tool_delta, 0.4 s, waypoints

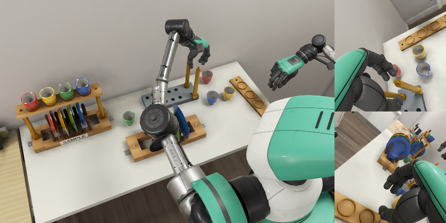R 462 961 865, -31 94 -16, -83 -34 -44, 30, tips 15 24 124, 23 69 126, 6 69 125, -10 40 66, -21 39 59. L 128 858 885, -4 100 -5, -80 -6 -60, 37, tips 15 -20 124, 24 -72 125, 7 -72 125, -10 -40 66, -21 -39 60. Base. Camera 1946, 1 80 60, 100 -2 0

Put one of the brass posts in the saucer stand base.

R500500500500500500499t500500500i500500500m500500501r500500500l500500500 L490476535507499498496t500498500i500502500m500501500r500500499l500500500 B500500500
